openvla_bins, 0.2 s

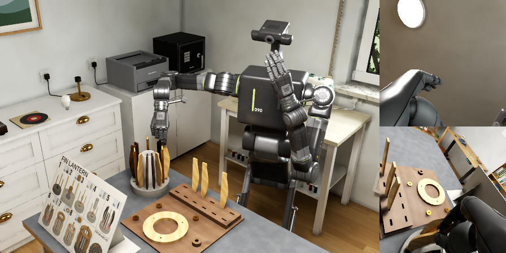R -112 70 1699, 1 92 39, -2 39 -92, 0, tips 16 38 124, 17 54 125, 7 45 63, -10 43 56, -22 41 51. L 329 -245 1477, -34 -81 47, 22 42 88, 96, tips 15 12 123, 21 -106 124, 4 -106 125, -13 -107 122, -28 -104 102. Base. Camera 1885, 0 -90 -44

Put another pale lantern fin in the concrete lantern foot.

127 132 126 128 128 128 0 128 128 128 128 128 128 128 128 128 128 128 128 128 128 128 128 128 128 128 128 128 255 128 128 128 128 128 128 128 128 128 128 128 128 128 128 128 128 128 128
